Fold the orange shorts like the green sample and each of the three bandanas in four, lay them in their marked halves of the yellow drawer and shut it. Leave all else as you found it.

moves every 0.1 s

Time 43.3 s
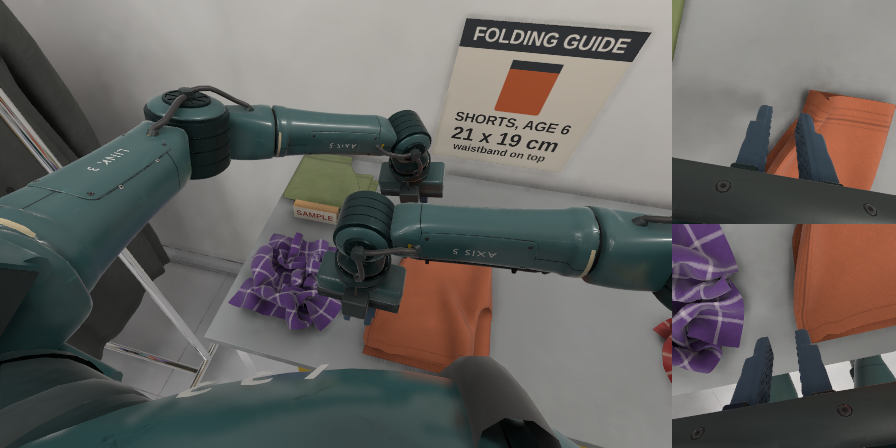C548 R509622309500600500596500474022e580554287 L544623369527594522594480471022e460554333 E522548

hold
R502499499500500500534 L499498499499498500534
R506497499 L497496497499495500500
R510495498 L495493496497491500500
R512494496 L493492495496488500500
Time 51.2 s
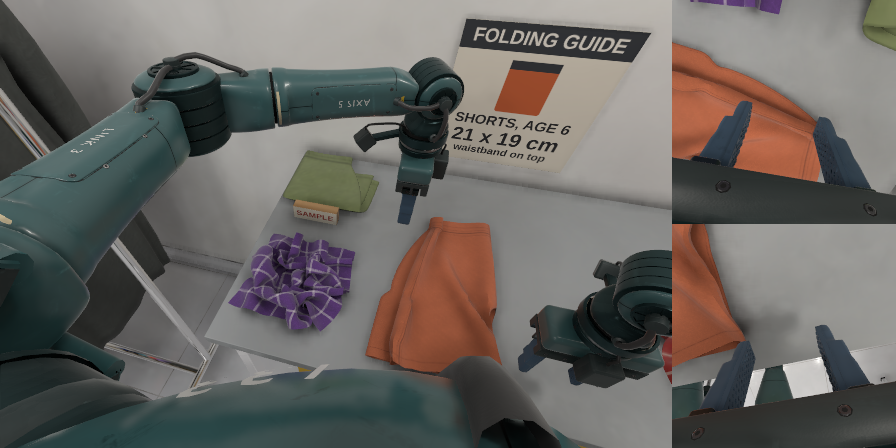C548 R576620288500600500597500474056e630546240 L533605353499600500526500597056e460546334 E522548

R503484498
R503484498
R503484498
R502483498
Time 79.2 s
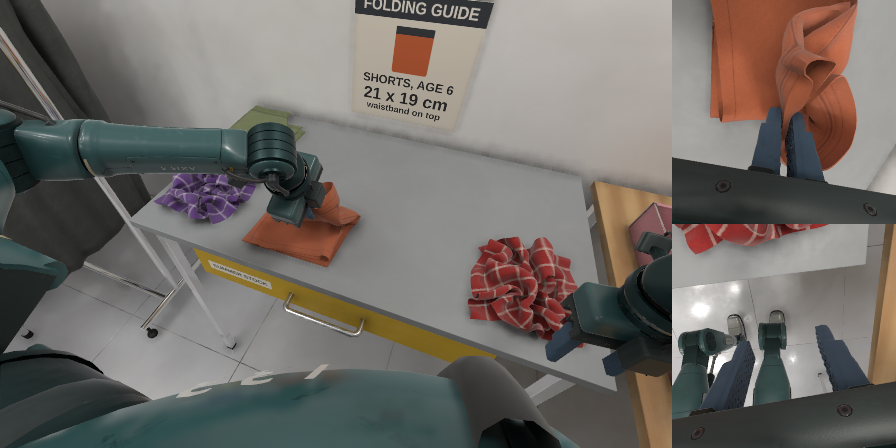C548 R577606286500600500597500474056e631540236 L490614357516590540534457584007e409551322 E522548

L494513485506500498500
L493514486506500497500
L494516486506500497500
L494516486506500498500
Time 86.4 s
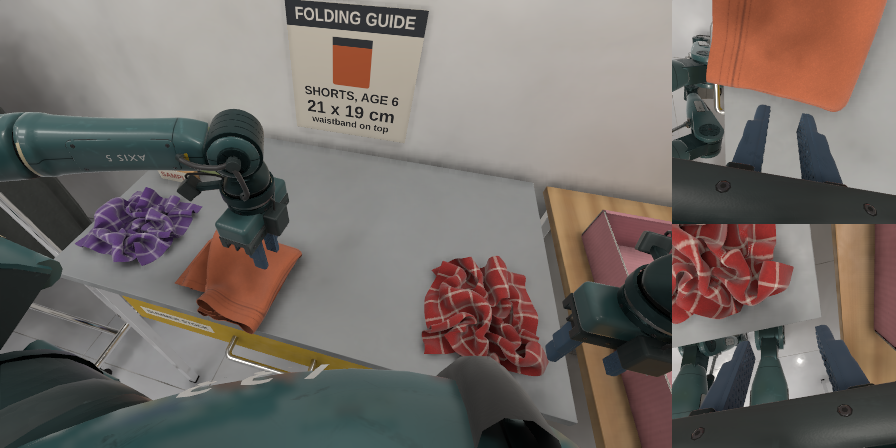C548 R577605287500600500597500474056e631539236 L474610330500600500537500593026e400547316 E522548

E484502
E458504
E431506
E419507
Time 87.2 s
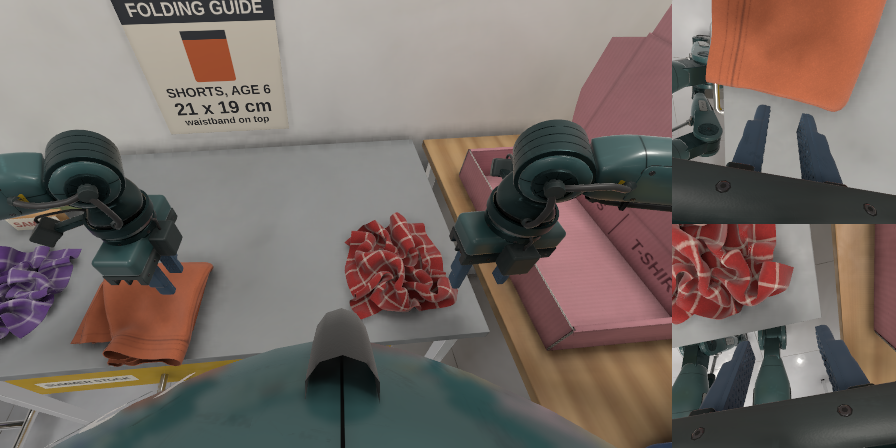C550 R552605311500600500599500511056e621539283 L440610313500600500501500600026e376547273 E500550

hold
hold
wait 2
L504500504500500500497
L510500509500499500497
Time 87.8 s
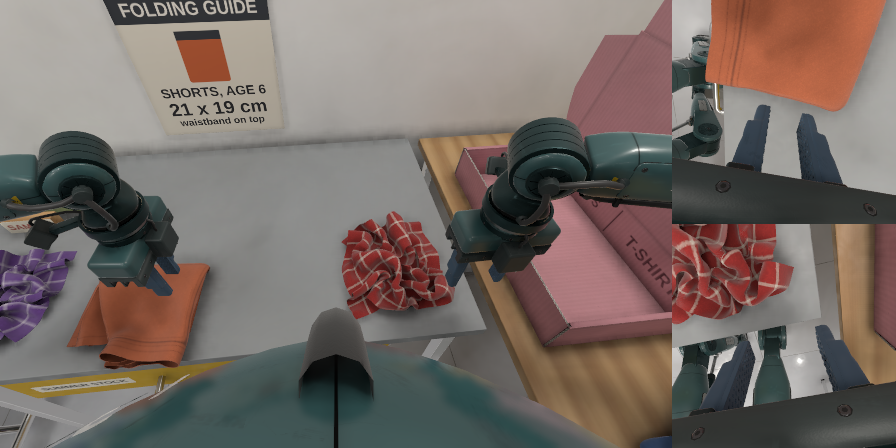C550 R551605311500600500599500512056e620539284 L440610313500600500500500600026e376547273 E500550

L516500514
L521500518500499500500
L525500520500499500500
L527500521500498500500
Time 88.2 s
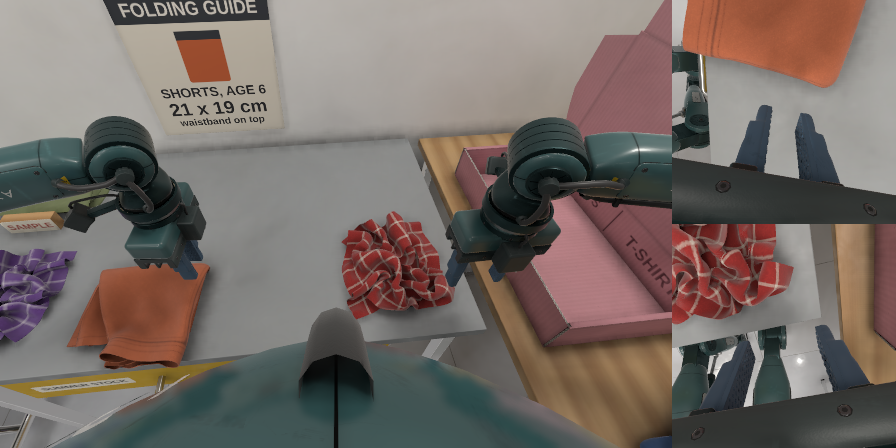C550 R551605311500600500599500512056e620539284 L448610320500600500498500600023e383549283 E500550

L527500521
L528500521
L528500520501498500500
L528500519
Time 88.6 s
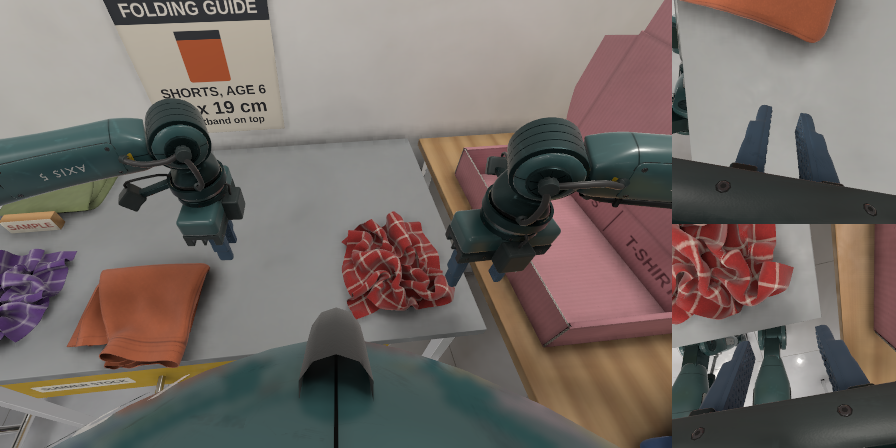C550 R551605311500600500599500512056e620539284 L460610329500600500496500600023e393551294 E500550

L528500518500498500500
L529501517
L529501516500499499500
L529501515501498499500
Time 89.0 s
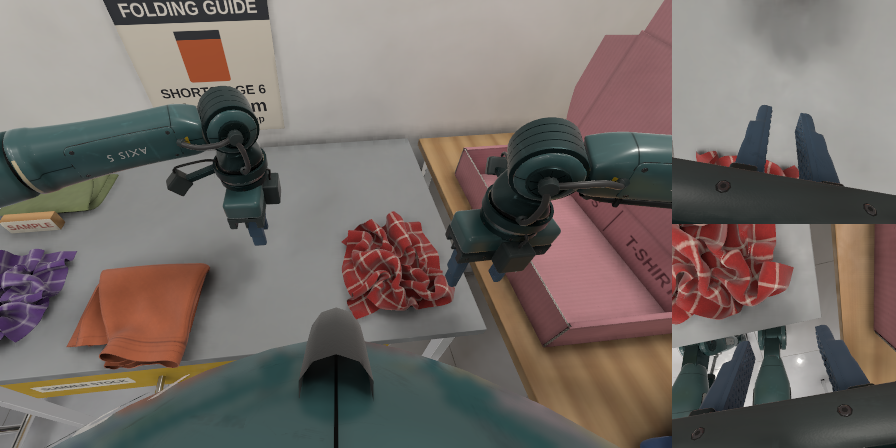C550 R551605311500600500599500512056e620539284 L472610336500600499494501600023e405552302 E500550

L529500514501498500500
L530501513
L530502512500499500500
L530502511
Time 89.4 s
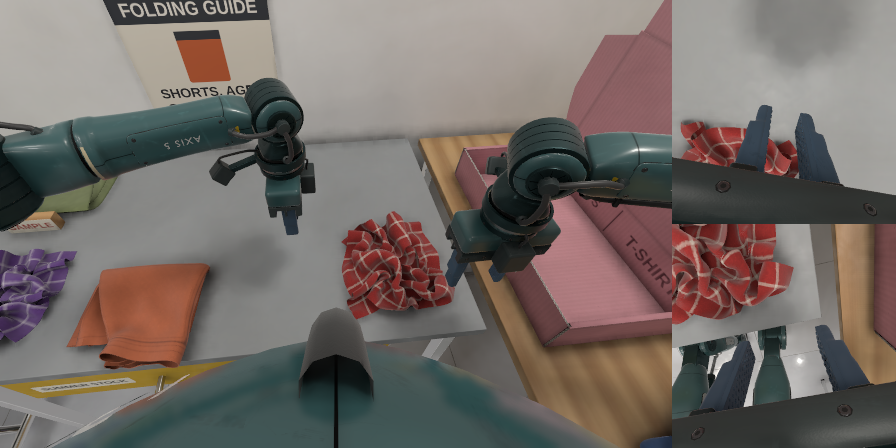C550 R551605311500600500599500512056e620539284 L485611342500600500491500600023e417553308 E500550

L529503510501499500500
L530506509
L531509509
L531511508
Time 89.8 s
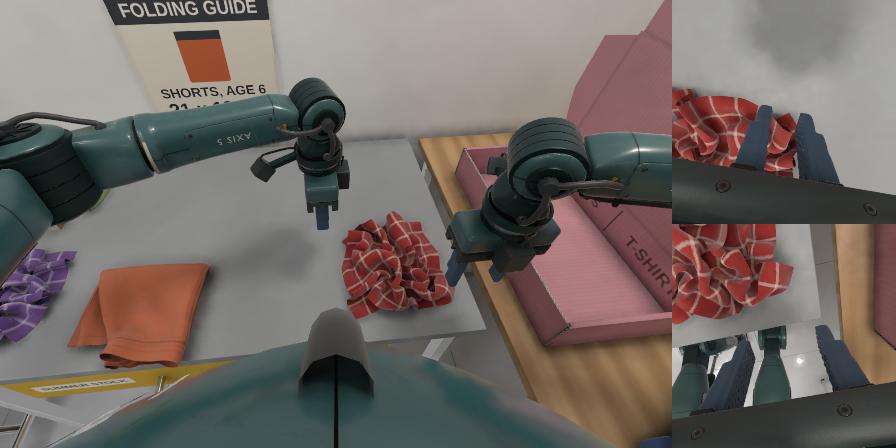C550 R551605311500600500599500512056e620539284 L498613346500600500490500600023e431554312 E500550

L529511507
L526511506
L521509505500500499500
L514506503
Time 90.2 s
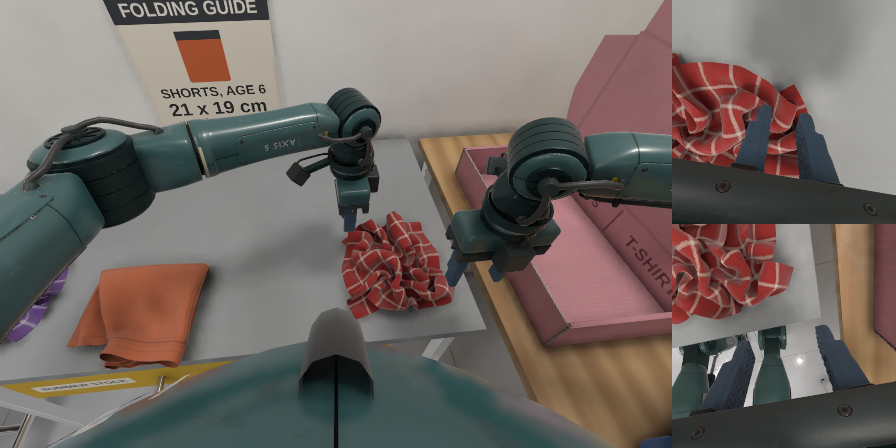C550 R551605311500600500599500512056e620539284 L508617348500600500490500600023e443556313 E500550

L507503501
hold
hold
hold
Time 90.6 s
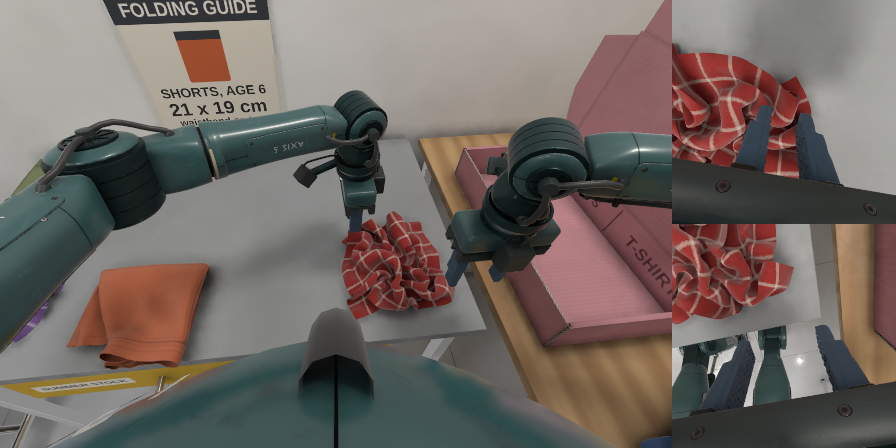C550 R551605311500600500599500512056e620539284 L511618349500600500491500600023e444556313 E500550

L500503501500500500513
L500507501
L499511501
L498515501
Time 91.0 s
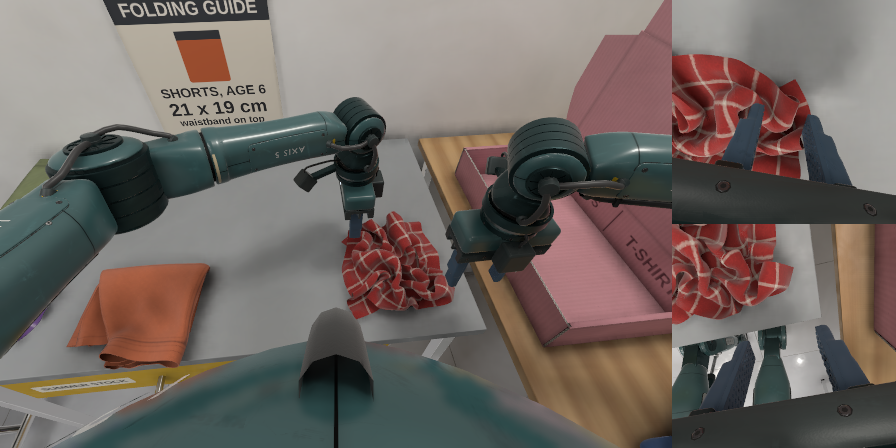C550 R551605311500600500599500512056e620539284 L510622349500600500491500600036e445558312 E500550

L498518501
L498519502
L498518502
L498516502
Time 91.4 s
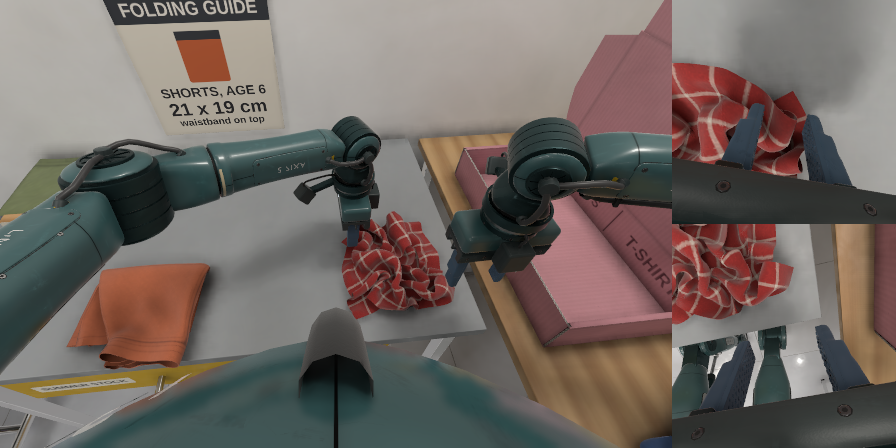C550 R551605311500600500599500512056e620539284 L510629350500600500491500600036e446561311 E500550

L499513501
L499509500
L500504500
hold
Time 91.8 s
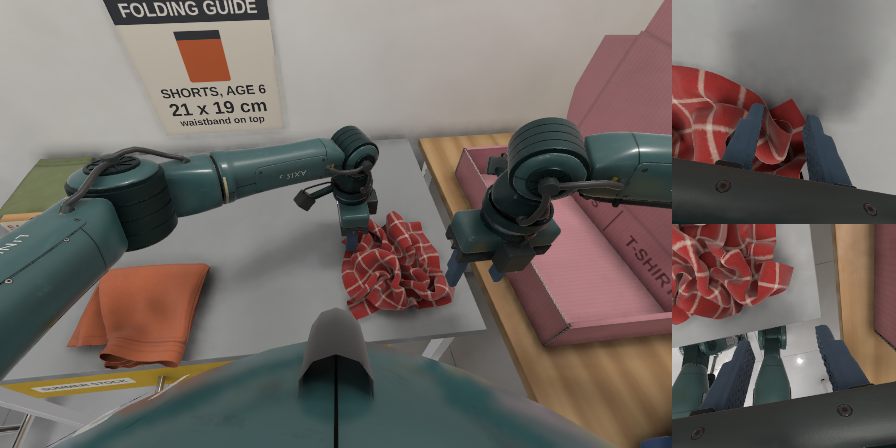C550 R551605311500600500599500512056e620539284 L509633350500600500491500600036e446563311 E500550

L500500500
hold
L500500500500499500494
L500500498
L500500497500500500494
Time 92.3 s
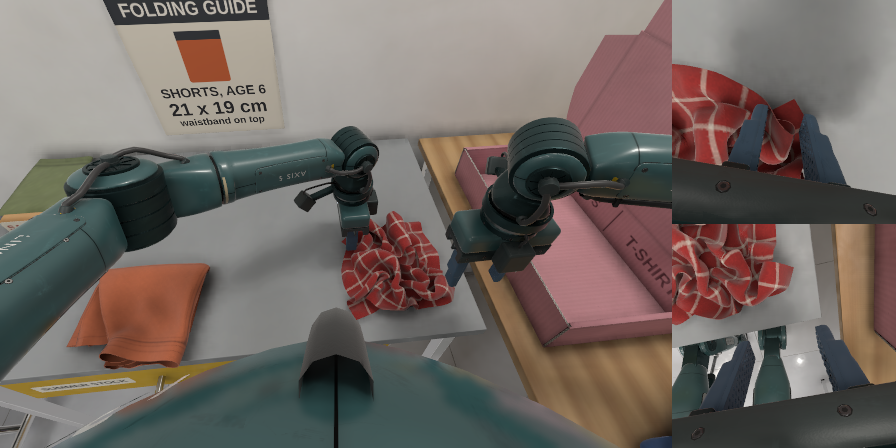C550 R551605311500600500599500512056e620539284 L509633349500600500490500599026e446563311 E500550

L500500496
L500500496500500501494
L500501496
L501500496500500500494
